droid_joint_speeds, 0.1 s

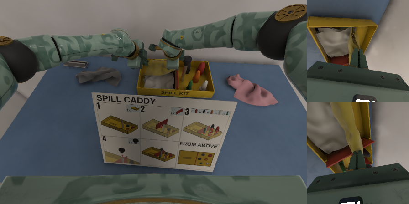R joints 95 6 -124 65 -127 68 -31, 629 -102 132, 47 -19 -86, 87 -6 49, 2. L joints 84 17 -103 65 90 -42 -34, 636 35 133, 44 -39 -81, 86 -7 51, 3. Torso joints 421. Base. Head 0 57. Camera 110 0 594, 54 0 -84, 0 -100 0

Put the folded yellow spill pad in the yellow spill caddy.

[-0.02, 0.03, 0.01, 0.10, 0.15, 0.10, -0.11, 0.96, -0.02, 0.10, -0.03, 0.23, 0.01, -0.08, 0.18, 0.96, 0.000, 0.000, 0.000, 0.00, 0.00, 0.00]
